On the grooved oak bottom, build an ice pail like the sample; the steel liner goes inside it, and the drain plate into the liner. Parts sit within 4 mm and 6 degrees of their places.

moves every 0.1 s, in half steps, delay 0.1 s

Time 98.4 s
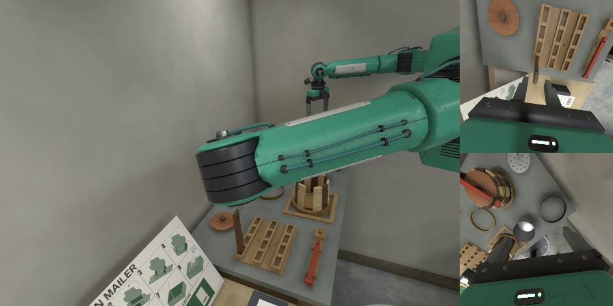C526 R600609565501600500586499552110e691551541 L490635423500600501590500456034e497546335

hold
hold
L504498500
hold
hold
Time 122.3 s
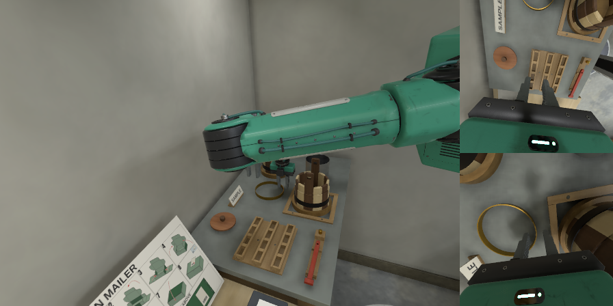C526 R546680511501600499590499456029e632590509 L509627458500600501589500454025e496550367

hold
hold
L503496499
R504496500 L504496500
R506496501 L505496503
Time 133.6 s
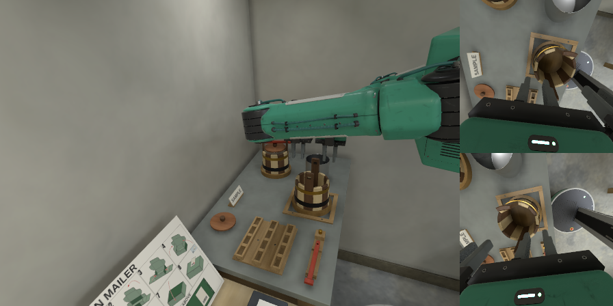C526 R589631480500600500589500455026e665576532 L561631495500600501589500455026e516558414

hold
B500500506
B500500516
B500500527
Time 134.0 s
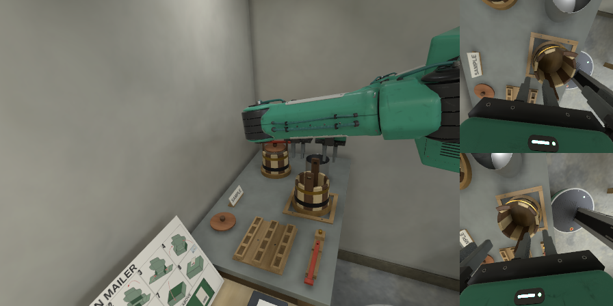C526 R588631480500600500590500456026e664576532 L560631495500600500589500455026e516558414

B500500538
B500500548
B500500556
B500500563
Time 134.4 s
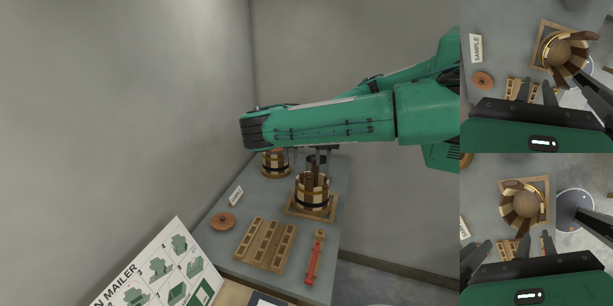C526 R578631472500600500594500466026e648576533 L548631484500600500594500466026e514558398

B499500570
B499500574
B500500575
R502498496 B500500577
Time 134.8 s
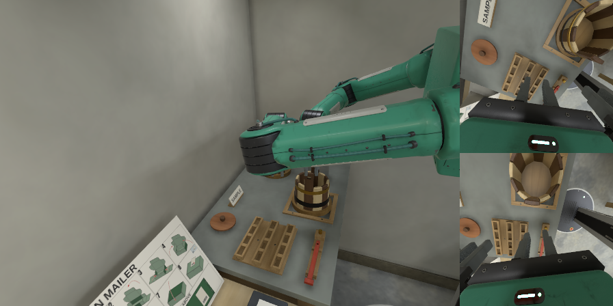C526 R562631454500600500599500487026e617576529 L531631460500600500599500486026e515558369

B500500576
B500500572
B500500568
B499500563
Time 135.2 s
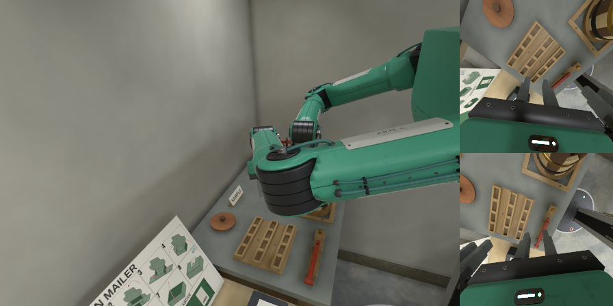C526 R548631431500600500600500510026e585576517 L517631429500600500600500509026e522558337

B499500554
B500500545
B500500536
B500500526
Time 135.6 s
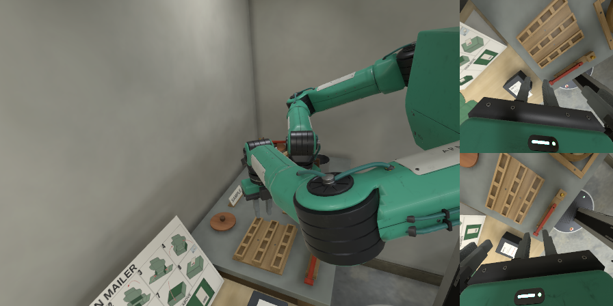C526 R543631413500600500596500527026e564576503 L512631405500600500596500526026e533558316

B500500514
hold
hold
R511500526 B500500500
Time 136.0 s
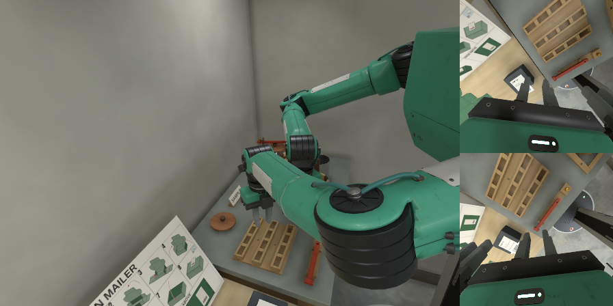C526 R541631407500600500595500532026e558576499 L511631398500600500595500531026e537558310

R520500553
R530502583
R538504607
R542504620
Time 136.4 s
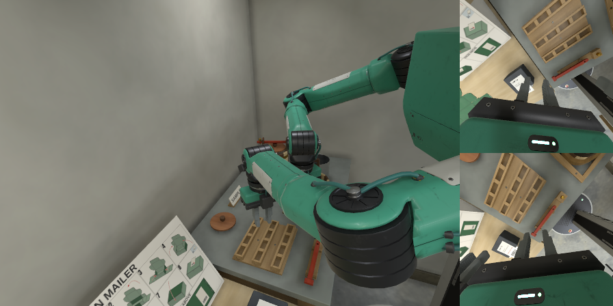C526 R546632421500600500595500532026e570573515 L511631398500600500595500531026e537558310

R542502620
R542504620
R541504617
R540504619
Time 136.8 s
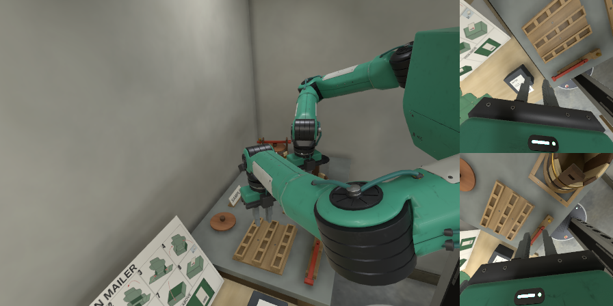C526 R554633445500600499595500532026e587566531 L511631399500600500595500531026e537558310

R542504620501498498503
R541502617
R541502617
R541502617
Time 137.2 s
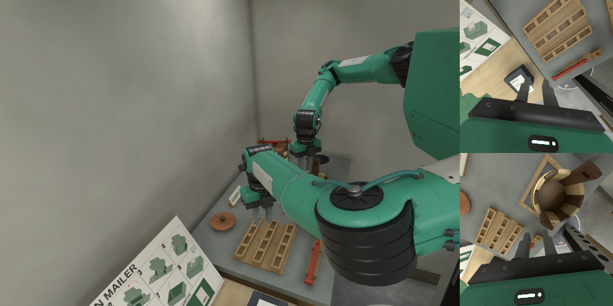C526 R562634472500600499595500532026e614553545 L511631399500600500595500531026e537558310

R542504616
R541506617
R541510617
R540524615
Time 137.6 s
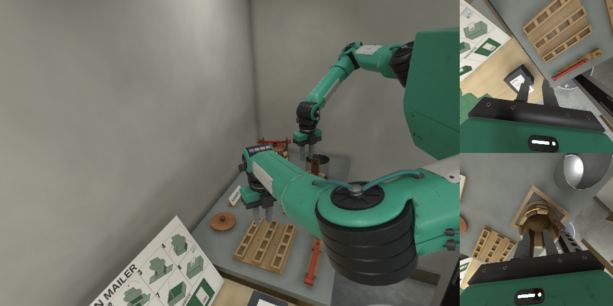C526 R571636499500600499595500532029e637538549 L511631399500600500595500531026e537558310

R539540609e540476496
R536552601e520492497
R531558592e503500499
R525552562
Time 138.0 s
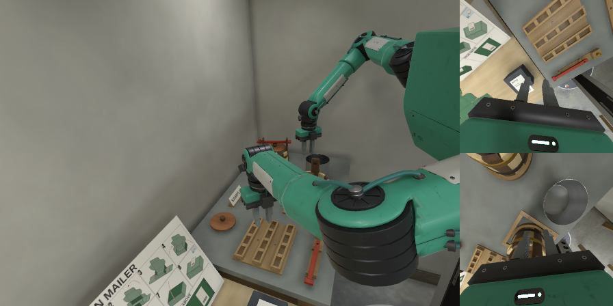C526 R579644523500600499595500532029e647531548 L511631398500600500595500531026e537558310

R512540529
R504522505
R503506499
hold
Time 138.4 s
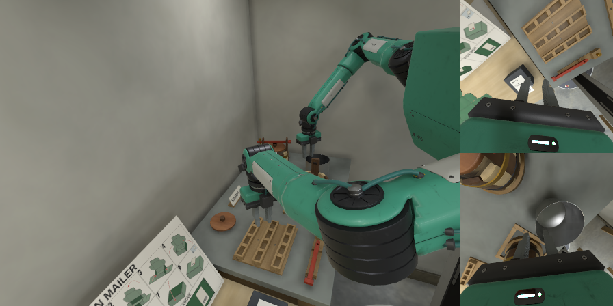C526 R582654533500600499595500532029e646532549 L511631399500600500595500531026e537558310

R504498497
hold
hold
hold
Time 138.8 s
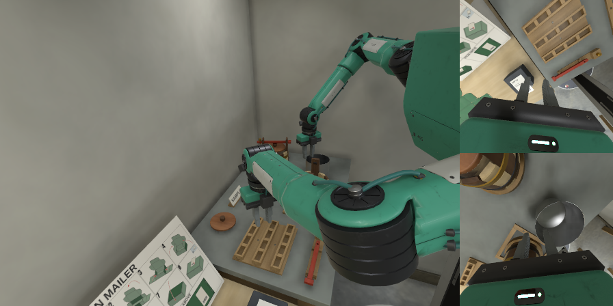C526 R582654533500600499595500532029e646532549 L511631399500600500595500531026e537558310

hold
R502496496
R500496496
hold
hold
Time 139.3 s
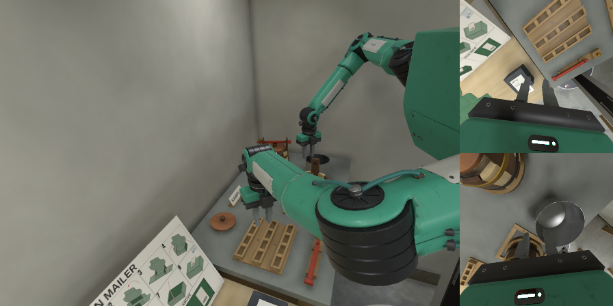C526 R582654532500600499595500532029e645532549 L511631398500600500595500531026e537558310

hold
R502514496
R502532496
R500538496
R500534496500498500471
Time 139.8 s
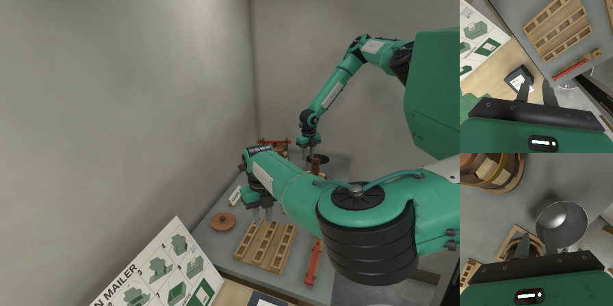C526 R582657532500600499595500532029e643534549 L511631398500600500595500531026e537558310

R502518496
R504504497502500501500
R502498496
R502494496
